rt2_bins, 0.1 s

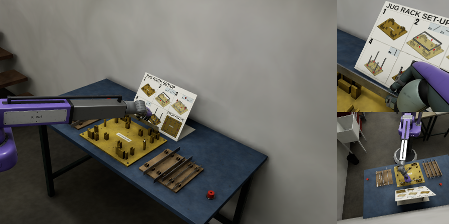R 847 185 79, -10 39 -91, 88 46 10, 0, tips 15 43 121, 21 57 122, 4 55 123, -12 54 119, -28 66 107. Base. Camera 113 -1299 1105, 46 73 -50, 87 -49 9

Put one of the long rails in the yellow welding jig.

0 128 128 126 128 128 128 255 128 128 128 128 128 128 128 128 128 128 128 128 128 128 128 128 128 128
